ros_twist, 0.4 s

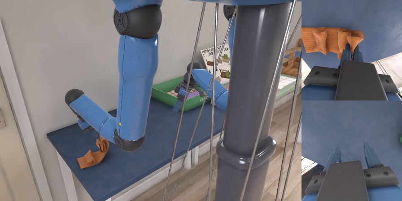R 385 -216 945, 30 22 -93, 58 -81 0, 60. L 444 194 912, -7 -36 -93, -20 -91 36, 10. Base. Camera -395 552 1477, 72 -56 -41, -62 -78 -4

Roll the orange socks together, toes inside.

right_twist: {linear: {x: 0.000, y: 0.000, z: 0.000}, angular: {x: 0.00, y: 0.00, z: 0.00}}
right_gripper: {position: 0.060}
left_twist: {linear: {x: 0.000, y: 0.094, z: -0.045}, angular: {x: -0.85, y: 0.10, z: 0.48}}
left_gripper: {position: 0.005}
cmd_vel: {linear: {x: 0.000, y: 0.000}, angular: {z: 0.000}}
